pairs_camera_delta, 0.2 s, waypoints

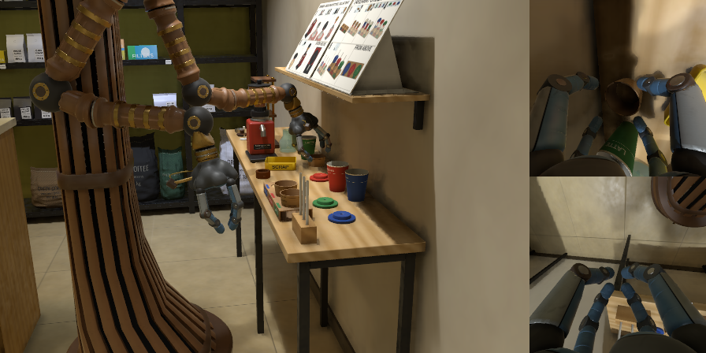R -105 128 1419, 25 96 12, 58 -24 78, 25, tips 0 -22 179, 23 0 179, 0 23 179, -23 0 179. L 219 -109 2265, 45 84 31, -50 53 -69, 98, tips 0 59 179, 59 0 179, 0 -59 179, -59 0 179. Base. Camera 578, -2 -96 -27

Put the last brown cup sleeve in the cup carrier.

R: position x=+0 y=+0 z=+0 grip=+1 thumb thumb_x=+0 thumb_y=+0 thumb_z=+0 index index_x=+1 index_y=+0 index_z=+0 middle middle_x=+0 middle_y=+1 middle_z=+0 ring ring_x=+0 ring_y=+0 ring_z=+0 | L: position x=+1 y=+3 z=+1 rotation rx=-0.4 ry=-0.6 rz=+2.1 thumb thumb_x=+0 thumb_y=+0 thumb_z=+1 index index_x=+0 index_y=+0 index_z=+1 middle middle_x=+0 middle_y=+0 middle_z=+1 ring ring_x=+0 ring_y=+0 ring_z=+1 | base forward=+0 left=+0 turn_left=+0.0
